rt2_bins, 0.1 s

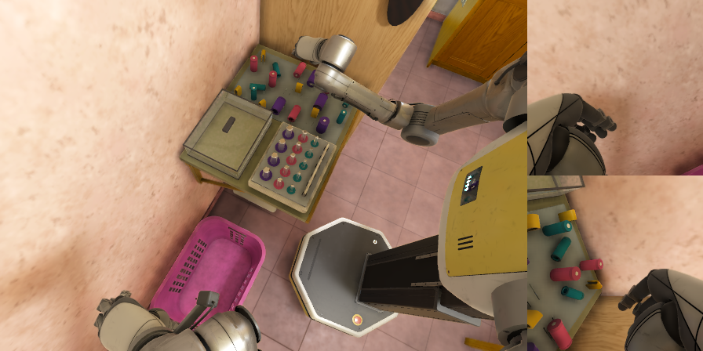R 516 -516 195, -10 -64 -76, 99 -11 -4, 71, tips 9 -9 133, 16 111 135, 6 47 80, -11 43 71. L 580 345 380, 0 0 -100, -100 0 0, 104, tips 9 10 133, 25 -112 135, 6 -113 135, -11 -113 131. Base. Camera 426 245 950, 10 -36 -93, -93 -35 3

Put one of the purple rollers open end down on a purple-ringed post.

0 125 131 122 132 128 128 116 129 131 128 128 125 128 128 128 128 128 128 128 128 128 128 128 128 128 0 128 128 128 128 128 128 128 128 128 128 128 128 128 128 128
